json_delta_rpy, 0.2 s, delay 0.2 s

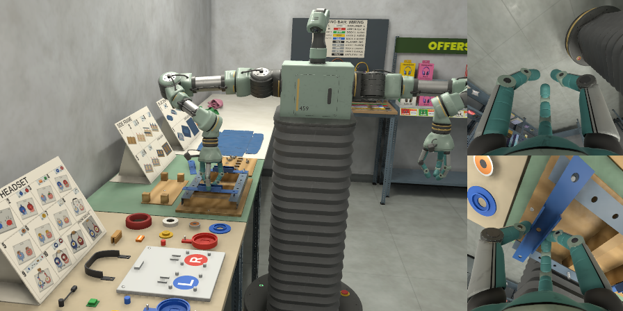R 279 -380 83, 14 3 -99, -99 -3 -14, 19, tips 0 -33 146, 2 7 145, -9 7 143. L 314 410 188, 0 0 -100, 0 -100 0, 21, tips 0 19 146, 16 -9 147, -16 -9 147. Base. Camera 1905 -56 702, -95 -14 -29, -15 99 1

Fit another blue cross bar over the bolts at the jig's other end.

{"right": {"position": {"x": 0.2, "y": 0.6, "z": -1.7}, "rotation": {"roll": 0.7, "pitch": 0.2, "yaw": 0.5}, "grip": 0.03}}
